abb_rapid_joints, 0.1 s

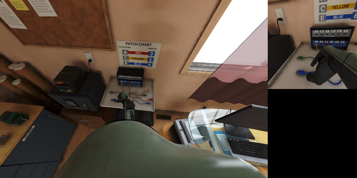R joints 11 -9 115 19 -59 29, 573 17 52, 30 54 -79, 87 -49 0, 16, tips 20 32 149, 20 81 150, 8 52 90, -13 48 80. Torso joints 785. Head -15 54. Camera 101 -19 826, 57 -16 -81, -26 -96 0
MoveAbsJ [10.9,-8.6,114.9,19.1,-58.6,28.6], vmax, fine, tool0;
g_MoveTo 15.7;
Set_thumb [19.7,31.7,149.0];
Set_index [20.2,80.7,149.9];
Set_middle [8.1,52.3,89.6];
Set_ring [-13.5,48.3,79.8];
Set_torso [785.1];
Set_head [-15.2,53.8];

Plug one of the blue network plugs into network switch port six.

MoveAbsJ [9.7,-8.4,114.1,18.1,-57.8,29.7], vmax, fine, tool0;
g_MoveTo 16.0;
Set_thumb [19.8,31.7,149.1];
Set_index [20.2,80.3,149.8];
Set_middle [8.1,51.7,88.9];
Set_ring [-13.4,48.4,79.2];
